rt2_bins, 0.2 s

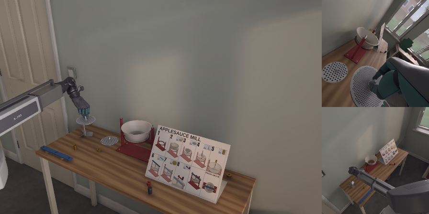R 629 251 231, -1 0 -100, 32 -95 -1, 0, tips 15 39 121, 16 62 122, 7 32 70, -8 29 64, -17 31 56. Base. Camera 137 -1275 995, 53 74 -41, 82 -57 1

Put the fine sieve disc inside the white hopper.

0 147 109 154 128 127 130 255 128 128 128 128 128 128 128 128 128 128 128 128 128 128 128 128 128 128
